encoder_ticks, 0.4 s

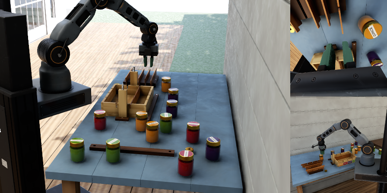R joints 10 38 87 0 55 -46, 569 -92 946, 0 -1 -100, 59 -81 0, 20. Torso joints 513. Base. Camera -872 -1470 1492, 67 65 -34, 70 -72 1
2163,2486,3037,2043,2671,1526,20,513,0,0,2048

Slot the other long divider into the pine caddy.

2096,2676,2762,2046,2753,1591,20,513,0,0,2048
